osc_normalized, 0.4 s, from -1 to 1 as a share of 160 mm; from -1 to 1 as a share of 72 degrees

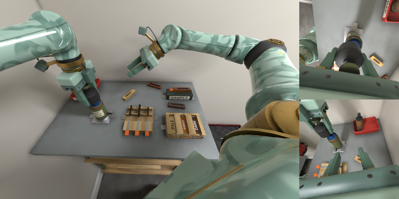R 540 -231 192, 38 72 -58, 88 -47 -1, 47. L 526 -45 157, -2 0 -100, 72 -70 -2, 59. Base. Head -37 47. Camera 160 -49 451, 55 -41 -73, -60 -80 0

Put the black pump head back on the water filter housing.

[0.000, 0.000, 0.000, 0.000, 0.000, 0.000, 0.15, 0.069, -0.019, -0.014, 0.005, -0.001, 0.020, 0.10, 0.000, 0.000, 0.000, 0.000, 0.000]
